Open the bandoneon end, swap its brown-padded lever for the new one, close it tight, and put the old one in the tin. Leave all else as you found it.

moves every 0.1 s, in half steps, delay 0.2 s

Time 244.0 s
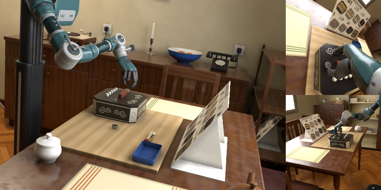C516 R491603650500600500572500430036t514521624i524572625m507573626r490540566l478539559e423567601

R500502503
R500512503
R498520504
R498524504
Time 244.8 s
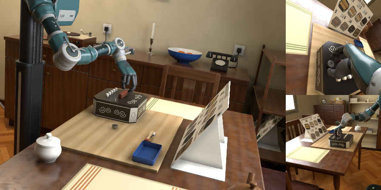C516 R491609650500600500572500431033t515523624i524571625m507571626r490540566l478539559e422569601

R500502503t500504500i500496500m500494500
Rt500504500i500496500m500494500
Rt500499500i500496501m500494500
Ri500496500m500499499
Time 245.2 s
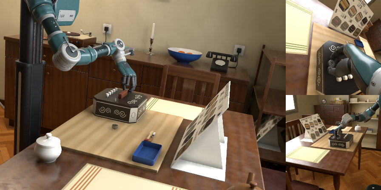C516 R491610650500600500572500431022t515528625i524566625m507563626r490540566l478539559e421569601

Ri500495500
Rt500502499i500497499m500498499
Rt501509498i499497499m500495499
Rt501514497i499494498m499492498r500500497l501500498
Rt501518495i499492497m499491496
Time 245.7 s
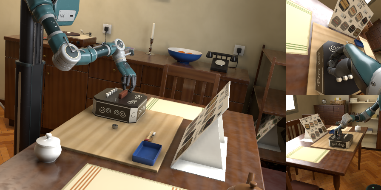C516 R491610650500600500572500431021t515526625i524562626m507562625r490540566l478539559e421569601

Rt501514497i499493498m499493497r500500497l501501497
Rr500500497
R500498503499494498500l501500498
R500498503500468500500r500500497l500500498
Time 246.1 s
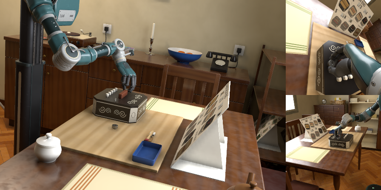C516 R491610650500600500572500431017t515529624i524562625m506560625r490540563l479540557e421569601

R500498503500436500500e485472436
R500498503500408500500t501513496r500501497l500500498
R501500504500388500500e478440406
R501500504500380500500t501515495i499491497m500493497r500501498l500501498
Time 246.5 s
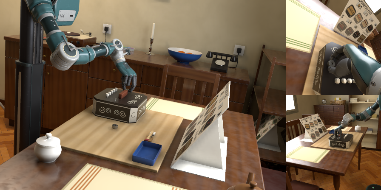C516 R491610650500600500586500450017t515529625i524562626m506560625r490540560l479540554e420566595

R500498503501382502500t501517495m500492497r500501498l500501498
R500498503501398502500t501519494i498490496m500491496
R498498504503416500500i498490497r500501499l500501499e525426468
R498498504503424500500r500501499
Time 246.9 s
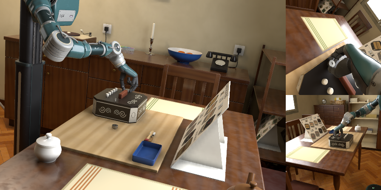C516 R491610650500600499595501531017t515529624i524562625m506560625r490541557l478541552e417552577

R500498503500428500500
R500498503500430500500
R500498503500430500500
R500498503500424500500e523520530
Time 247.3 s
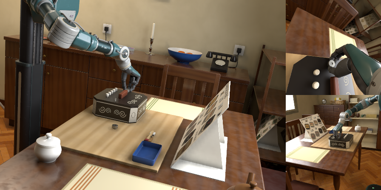C516 R491610650500600499561500579017t515529624i524562625m506559625r490542556l478542551e424538573

R498498504498416501500e526540546
R498498504500408503500
R498498504500396503500
R498498504498386501500
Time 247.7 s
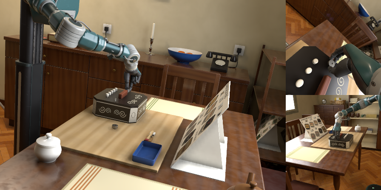C516 R491609650501600499510501600017t515529624i524562626m506559625r490542556l478542551e429540579

R498498504498380501500e574482600
R497498503498378501500
R497498503498378501500
R497498503496380501500t500515496i498491497m500493498r500501500e546476595
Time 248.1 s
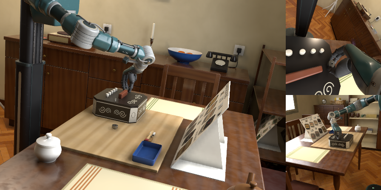C516 R491609651501600500435500576016t516529624i524562626m506559625r490542556l478542551e442540596

R497496503496392501500t500506499i499496499m500497499
R498496501496410501500t500499500i500501500m500501500r500499500e517494551
R498498501498444501500r500499500
R498498501498478501500t499498500i500501500m500501500
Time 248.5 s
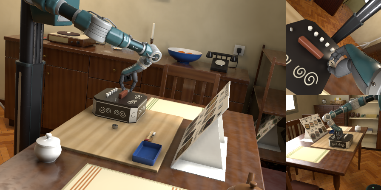C516 R491609651501600501400501501017t516529624i524563626m506560626r490543556l478542551e451535613

Rt499498500i500501500m500502500
Rt500495500i500504500m500505500
Rt500496500i500505499m500509499r500498503l500500503
Rt500498500i499503499m500508499r500499506l501498505
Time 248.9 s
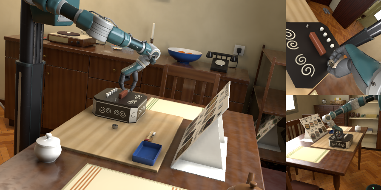C516 R491609651500600501403500476022t516527624i524566626m506562626r490542556l478542551e452536617

Rt499500500m500504500l500499503
R496500501r500500503l501498504
Rm500499500r500500502
Rr500500502l501499503
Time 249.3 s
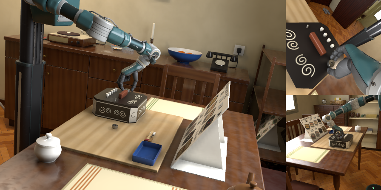C516 R491609651500600500403500476031t516524624i524570625m506570625r490541561l478540555e452536617

Rr500500502l500500502
Rr500500502l500500502
R498498501499512498500r500500502
R498500501499542498500
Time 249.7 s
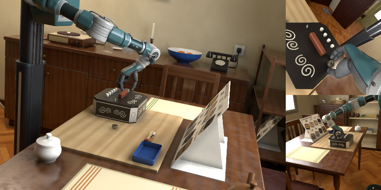C516 R490609651500600500403500476031t515524624i523570625m506570625r490540564l479539559e452536616

R497500500500572500500
R497498500502598499500
R500496500502614499500e462522424
R500494500502620499500
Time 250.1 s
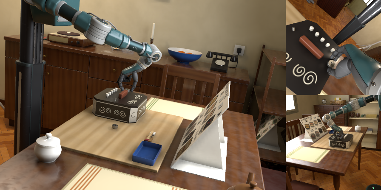C516 R491609651500600499401500514031t515524624i523570625m506570625r490540566l479539560e450538613

R500492500502620499500
R498494501502620499500e429522403
R498494501502618499500
R498494501502610499500
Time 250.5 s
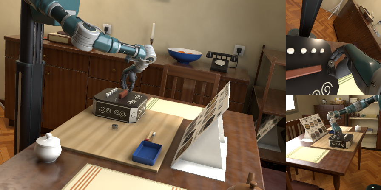C516 R491608651500600499448501585031t515524624i523570625m506570625r490540566l479539560e440543595

R498496501500604497500
R500498503500598497500
R498500504503594497500e439538478
R498502504502592496500e430578507
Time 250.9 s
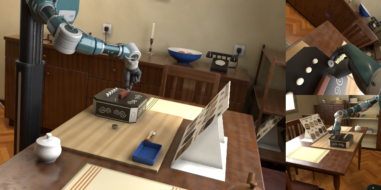C516 R491607650499600499526501597031t515524624i523570625m506570625r490540566l479539560e425546579

R497504503500594497500e437586525
R498502501499596498500
R500504503499604498500
R500506503497614497500t500502500i500499500m500499500
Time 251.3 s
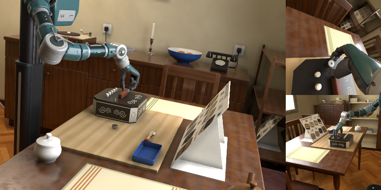C516 R491608650499600501581500558031t515524624i523570625m506570625r490540566l479539560e412558578

R500504503497620497500t500505500i500496500m500496500
R498502501499620498500t500505500
R497502503497608500500t500505500i500496500m500496500e522542604
R497502503497588500500t501500500i500496500m500496500
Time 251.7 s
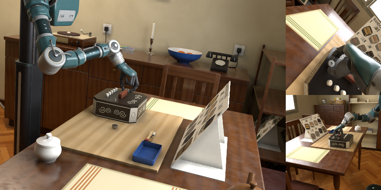C516 R491609650500600501598500478026t515527624i523567625m506567625r490540566l479539560e408573593

R498500501497554500500i500496500m500496500
R497500503496522501500i500496500m500496500
Ri500501500m500496500
Rm500496500
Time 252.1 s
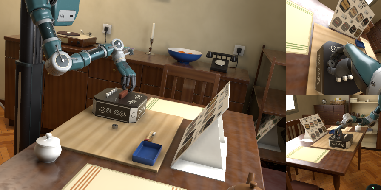C516 R491609649501600501572500431021t515526625i523563625m506562625r490540566l479539560e411580611

R500498503500474500500m500495500
R501498504500442500500t500504499i500498499m500499499
R500500503500410500500t500510498i500495499m500497498r500500499l500500499e481468409
R501500504500390500500t501515496i499492498m500495497r500500497l500500497
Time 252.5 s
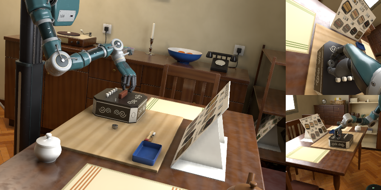C516 R491609649500600500580500441020t515527625i523565625m506559626r490540566l479539560e411580610

R501498504501382502500t501517495i499491498m500493497l501500497
R500498506501380502500t501518494i499490497m500492496r500500497
R500498506501388502500t502517495r500500497l501501498
R498498507503400500500i498490497l500500498
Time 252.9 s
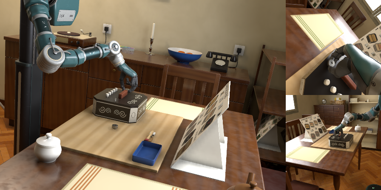C516 R491610650500600499599501517016t515530624i524564625m506559625r491540563l479539557e408571590

R497498505503408500500r499500497l500500498
R497498505501410502500r499500497l500500498
R497498505500410500500e554454502
R495498504500406500500r500501498l500501498
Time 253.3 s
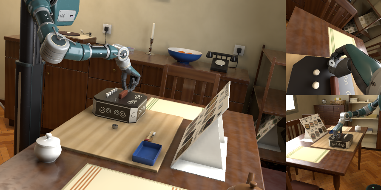C516 R491609650500600499562500579016t515530624i524563625m506559625r490540560l479539555e413557578

R495498504500402503500
R494500505500394503500
R494500505500386503500t503517495r500501499l500501499e580476573
R494498505498382501500e584466584
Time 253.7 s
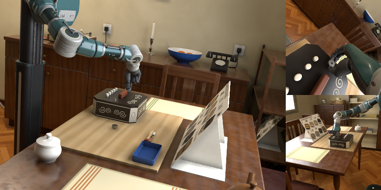C516 R491609650501600499496501600016t515530624i523563625m506559625r490541558l478541552e425549582

R494498502498380501500e577466594
R493498501498378501500m500493497r500501499l500501499
R494498500498378501500
R494498500497384503500t502512497i499494499m500496499e542472580
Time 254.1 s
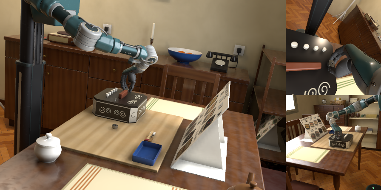C516 R491609651501600501421500561016t515529624i523563625m506558624r490542557l478541552e442544598

R494498500496400501500t500503500i500499500m500499500l500499500
R496498498497424500500t499500500i500501500m500501500r500499501l500499501
R497498500498460501500t499499500i500502500m500502500
Rt500499499m500503499
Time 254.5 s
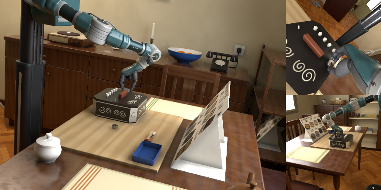C516 R490609651500600500401500487018t515528625i524563626m506559625r490542556l478542551e450538614

R499500498499498498500t500499500i500503500m500503500
R498500501499508498500t500496499i500504500m500508500r500500502l501500501
R498498501499538498500t500497500r500500504l501499504
R498498501502572499500t500499500r500499503e490510472
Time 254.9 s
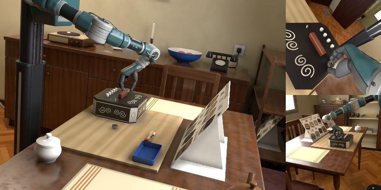C516 R490609651500600500403500476023t515526625i524566625m506562624r490541557l478541552e451537616

R500498500502598499500i500501500m500502501r500497504l501498505
R500496500502614499500i500501500m500501501r500498504
R500496500502620499500r500499503e450526414
R500494500502620499500l500500502
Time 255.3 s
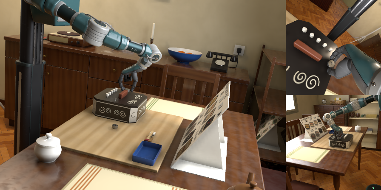C516 R491609651501600500405501532030t515524624i524569626m506569625r490539562l479539557e448540610

R498492501502622499500r500501501
R498494501502620499500r500501501e421522410
R498494501502614499500r500501501
R500496503502608499500r500500501
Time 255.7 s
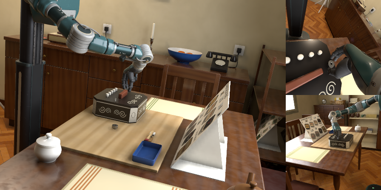C516 R491608650500600499466501594030t515524625i524569626m506569626r490540564l479539559e436545591

R500498503502602496500
R498500504502598496500e432548482
R500500506502596496500e425586514
R498502504500596497500e436588530
